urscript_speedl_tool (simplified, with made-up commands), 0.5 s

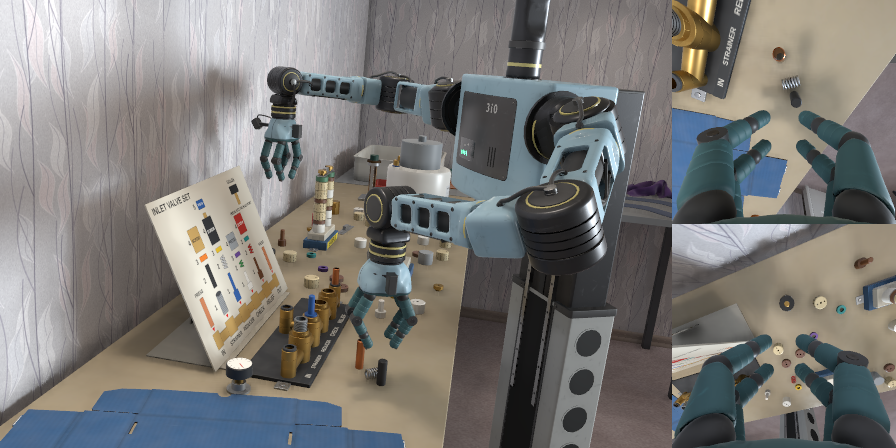R -115 291 1565, 0 100 -1, 53 1 85, 24, tips 19 -20 131, 19 20 131, -19 20 131, -19 -20 131. L 103 447 996, 0 100 0, 98 0 19, 28, tips 19 23 131, 19 -22 131, -19 -22 131, -19 22 131. Base. Camera 1348, 2 25 97, 100 -7 0

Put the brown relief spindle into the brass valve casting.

right: speedl(in_tool([0.162, 0.200, 0.043, -0.01, -0.01, 0.85]), a=5)
right: rq_move(201)
right: set_thumb([0.000, 0.000, 0.000])
right: set_index([0.000, 0.000, 0.000])
right: set_middle([0.000, 0.000, 0.000])
right: set_ring([0.000, 0.000, 0.000])
left: speedl(in_tool([0.004, 0.020, 0.013, 0.00, 0.00, 0.07]), a=5)
left: rq_move(190)
left: set_thumb([0.000, 0.000, 0.000])
left: set_index([0.000, 0.000, 0.000])
left: set_middle([0.000, 0.000, 0.000])
left: set_ring([0.000, 0.000, 0.000])
set_base([0.000, 0.000, 0.000])
